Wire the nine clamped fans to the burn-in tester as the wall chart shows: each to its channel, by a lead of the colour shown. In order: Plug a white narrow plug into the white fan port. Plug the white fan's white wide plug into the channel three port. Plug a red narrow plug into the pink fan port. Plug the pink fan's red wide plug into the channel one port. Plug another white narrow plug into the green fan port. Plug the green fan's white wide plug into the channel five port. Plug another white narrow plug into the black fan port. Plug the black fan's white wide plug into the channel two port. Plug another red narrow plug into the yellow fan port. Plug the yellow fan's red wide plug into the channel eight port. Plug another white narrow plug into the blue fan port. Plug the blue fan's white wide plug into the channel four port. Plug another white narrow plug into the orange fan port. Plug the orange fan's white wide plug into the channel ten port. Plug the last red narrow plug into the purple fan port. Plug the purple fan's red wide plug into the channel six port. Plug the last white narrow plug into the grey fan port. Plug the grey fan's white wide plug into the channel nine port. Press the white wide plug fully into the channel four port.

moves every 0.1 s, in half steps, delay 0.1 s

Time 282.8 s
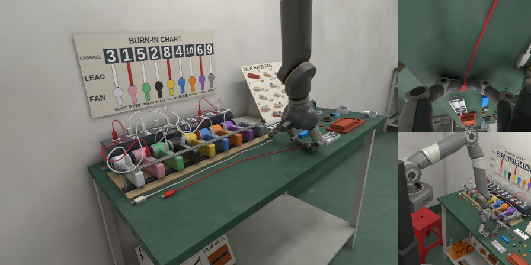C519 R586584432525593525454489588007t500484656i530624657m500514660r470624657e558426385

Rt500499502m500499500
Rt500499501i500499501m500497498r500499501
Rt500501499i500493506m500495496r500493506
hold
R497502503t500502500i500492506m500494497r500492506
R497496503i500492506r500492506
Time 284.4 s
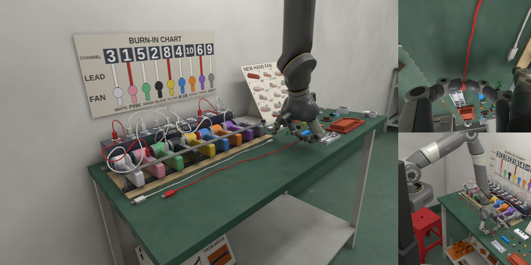C519 R585578433525593526453488588005t500483657i530609669m500512661r470608669e563419385

R504490495t500504498i500499500m500495497r500499500
R509478489500502503500t500505498i500494504m500494497r500494503
R518460481499504507500i500492505r500492505
R526446472498506512500i500492505m500493497r500492504
R533438467497510513500i500493503m500492496r500492504e558430478
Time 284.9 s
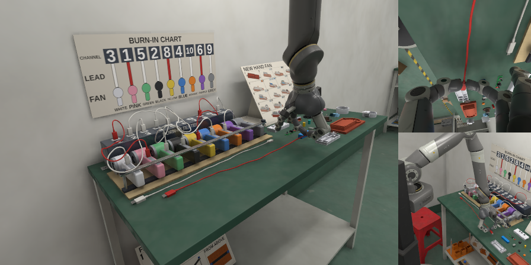C519 R588571430522594525456487589005t500484657i530603672m500512661r470603672e564414383

R538438461497512516500t500506497i500495502m500491495r500493503e578428479
R546440455497512519500t500507496i500496502m500489494e566432472
R550444448496514520500i500497501m500488493e535444462
R553450440495516522500t500508495i500497501m500487492e534450463
R556454437495518525500t500509494m500485491r500499501e556452468
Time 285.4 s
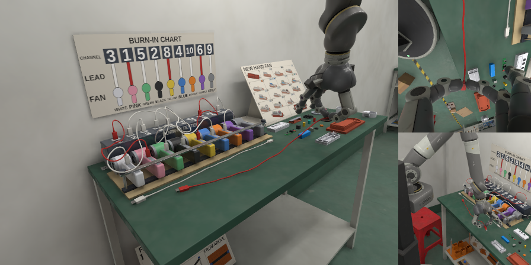C519 R599554418508597521469483593004t500484658i530596676m500512661r470596675e577396373

R548456446495520527500
R529462462497520529500t500510494
R492472494500520528500e554478486
R458482525505520528500
R436490545507520529500
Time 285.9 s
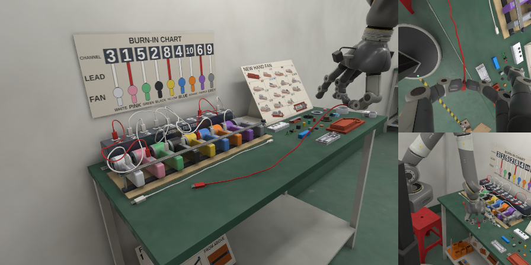C519 R604544410487597521492478597004t500484658i530594676m500512661r470595676e593385366

R424492553508520531500
R419492555510520529500
R421492556510520529500
R420492558511520530500
R418492556513520532500
